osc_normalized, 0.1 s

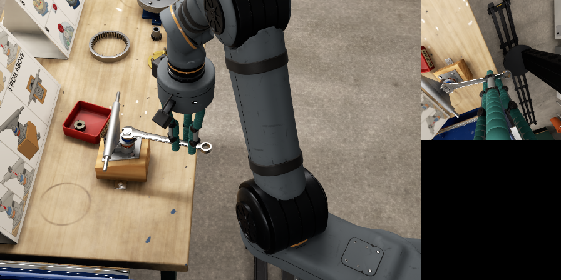R 349 -352 120, -1 0 -100, -94 -33 0, 22. Camera 317 417 1076, -1 -63 -77, -100 -4 5

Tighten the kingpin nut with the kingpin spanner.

[0.000, 0.000, 0.000, 0.000, 0.000, 0.000, 0.98]
